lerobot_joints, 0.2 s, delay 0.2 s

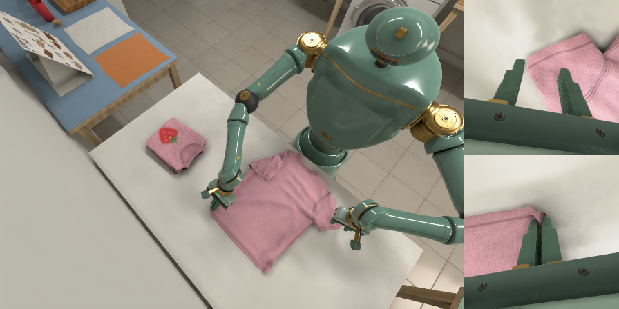R joints 86 14 -86 52 -142 69 27, 738 -135 20, 50 0 -86, 0 -100 0, 3. L joints 84 59 -83 117 -135 105 41, 450 263 50, 1 -1 -100, 26 -96 1, 42. Torso joints 251. Base. Camera 807 65 948, -28 -31 -91, -70 71 -2
{"right_j1.pos": 86.4, "right_j2.pos": 13.8, "right_j3.pos": -85.7, "right_j4.pos": 51.5, "right_j5.pos": -142.2, "right_j6.pos": 68.8, "right_j7.pos": 26.8, "right_grip.pos": 3, "left_j1.pos": 84.5, "left_j2.pos": 58.8, "left_j3.pos": -82.9, "left_j4.pos": 117.4, "left_j5.pos": -134.7, "left_j6.pos": 104.8, "left_j7.pos": 40.6, "left_grip.pos": 38, "t1.pos": 250.5, "forward.pos": 0.0, "left.pos": 0.0, "turn_left.pos": 0.0}

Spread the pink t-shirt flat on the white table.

{"right_j1.pos": 86.4, "right_j2.pos": 13.8, "right_j3.pos": -85.6, "right_j4.pos": 51.5, "right_j5.pos": -142.2, "right_j6.pos": 68.7, "right_j7.pos": 26.8, "right_grip.pos": 1, "left_j1.pos": 91.7, "left_j2.pos": 56.1, "left_j3.pos": -80.2, "left_j4.pos": 122.0, "left_j5.pos": -132.9, "left_j6.pos": 111.3, "left_j7.pos": 39.5, "left_grip.pos": 53, "t1.pos": 250.6, "forward.pos": -0.1, "left.pos": 0.0, "turn_left.pos": 0.0}
